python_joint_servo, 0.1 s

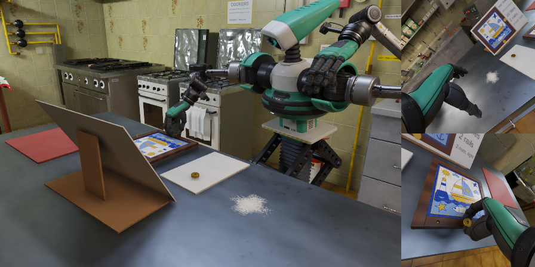R joints 94 61 -87 123 49 -80 78, 513 -195 48, 4 0 -100, 97 -22 3, 17, tips 10 31 123, 24 61 124, 8 66 126, -10 41 57, -21 41 52. L joints 102 99 -46 126 96 -88 29, 379 367 307, 16 0 -99, -99 0 -16, 96, tips 15 12 123, 21 -106 124, 4 -106 125, -13 -107 122, -28 -104 102. Torso joints 218. Base. Camera 1090 847 468, -53 -78 -34, -83 56 -1
right.servo_j([1.640, 1.070, -1.524, 2.149, 0.860, -1.394, 1.368])
right.gripper.move(0.017)
right.move_thumb(0.010, 0.031, 0.123)
right.move_index(0.024, 0.061, 0.124)
right.move_middle(0.008, 0.066, 0.126)
right.move_ring(-0.010, 0.041, 0.057)
right.move_little(-0.021, 0.041, 0.052)
left.servo_j([1.774, 1.728, -0.794, 2.192, 1.670, -1.532, 0.507])
left.gripper.move(0.096)
left.move_thumb(0.015, 0.012, 0.123)
left.move_index(0.021, -0.106, 0.124)
left.move_middle(0.004, -0.106, 0.125)
left.move_ring(-0.013, -0.107, 0.122)
left.move_little(-0.028, -0.104, 0.102)
torso.move(0.218)
base.move(0.000, 0.000, 0.000)

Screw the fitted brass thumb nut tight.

right.servo_j([1.645, 0.995, -1.525, 2.119, 0.850, -1.557, 1.560])
right.gripper.move(0.000)
right.move_thumb(0.021, 0.058, 0.112)
right.move_index(0.022, 0.050, 0.120)
right.move_middle(0.005, 0.046, 0.117)
right.move_ring(-0.011, 0.042, 0.056)
right.move_little(-0.021, 0.041, 0.051)
left.servo_j([1.775, 1.726, -0.791, 2.194, 1.670, -1.535, 0.511])
